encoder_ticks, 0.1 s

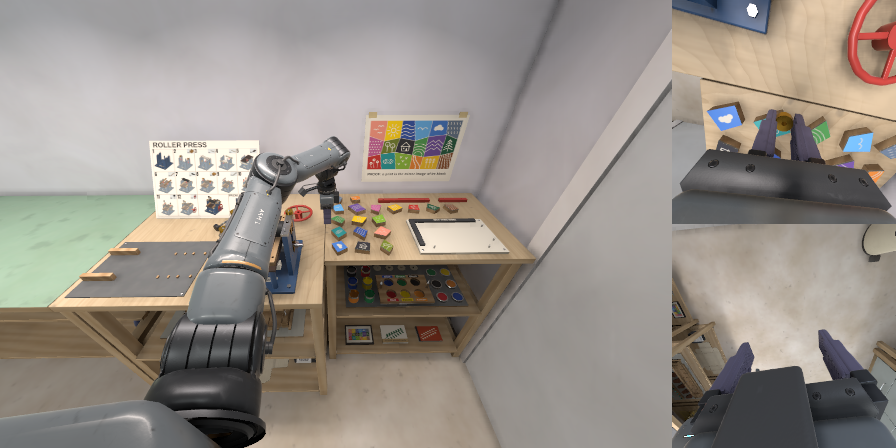R joints -18 139 35 110 -79 45 138, 420 -330 260, 0 0 -100, 0 -100 0, 94. L joints -11 106 -18 45 -80 32 44, 227 834 76, 0 0 -100, 6 100 1, 23. Torso joints 557. Base. Head 83 36. Camera 171 87 602, 10 80 -59, 99 -12 0
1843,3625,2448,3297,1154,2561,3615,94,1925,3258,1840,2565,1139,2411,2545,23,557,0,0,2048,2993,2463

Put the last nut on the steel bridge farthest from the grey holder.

1842,3625,2448,3297,1154,2561,3615,94,2076,3279,1775,2685,1107,2353,2640,0,557,0,0,2048,2992,2463
